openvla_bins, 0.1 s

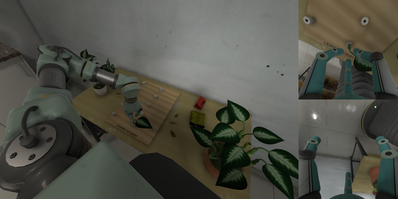R 477 476 235, 0 69 72, -65 -55 52, 142, tips 0 -82 147, 71 41 147, -71 41 147. L -96 98 728, -5 67 74, 86 -35 37, 28, tips 0 23 147, 19 -11 147, -19 -11 147. Base. Head 40 46. Camera 700, 0 -69 -72

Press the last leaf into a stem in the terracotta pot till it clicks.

128 128 128 128 128 128 255 128 128 128 128 128 128 128 128 128 128 134 134 128 128 128 48 128 126 128 126 129 128 130 129 128 128 128 128 128 128
